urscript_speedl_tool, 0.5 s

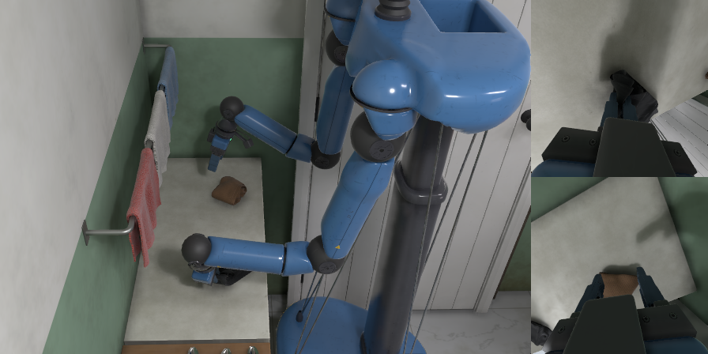R -145 1122 1516, -26 96 6, 22 0 97, 60. L -125 1202 1082, 12 90 43, 24 -44 86, 11. Base. Camera 2014, 1 62 79, 100 -2 0

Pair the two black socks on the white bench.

speedl(in_tool([0.000, 0.000, 0.000, 0.00, 0.00, 0.00]), a=5) # right
rq_move(92) # right
speedl(in_tool([-0.027, -0.091, -0.050, 0.13, 0.13, -0.27]), a=5) # left
rq_move(231) # left
set_base([0.000, 0.000, 0.000])
